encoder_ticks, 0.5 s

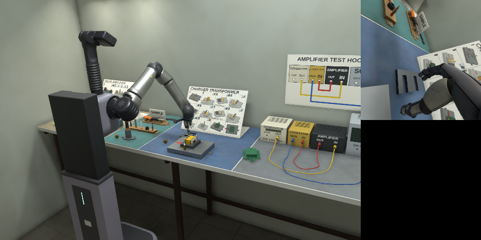R joints 127 3 -32 110 -72 55 29, 488 -271 66, 16 -3 -99, 80 59 12, 68, tips 13 -1 104, 20 79 105, 6 80 105, -8 34 55. Torso joints 751. Base. Camera -1015 -1092 766, 81 47 -35, 48 -88 -6
3496,2081,1689,3302,1226,2671,2375,68,13,-1,104,20,79,105,6,80,105,-8,34,55,751,0,0,2048

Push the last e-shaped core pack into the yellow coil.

3504,2033,1773,3365,1589,2586,2346,67,13,-1,104,20,79,105,5,79,105,-8,34,55,751,0,0,2048
